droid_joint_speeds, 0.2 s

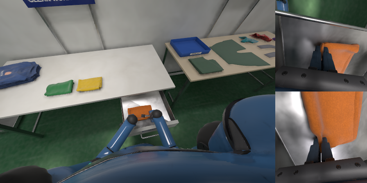R joints -3 -17 104 -1 -70 93, 391 -203 721, 29 0 -96, 96 0 29, 10. L joints -44 -2 90 -12 -76 -44, 391 -24 720, 29 0 -96, 96 0 29, 9. Torso joints 681. Base. Head -12 55. Camera 101 -15 1596, 56 -12 -82, -21 -98 0

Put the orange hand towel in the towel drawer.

[-0.01, -0.03, 0.05, 0.00, -0.01, 0.00, 0.74, -0.02, -0.02, 0.05, -0.02, -0.03, 0.02, 0.75, 0.000, 0.000, 0.000, 0.00, 0.00, 0.00]
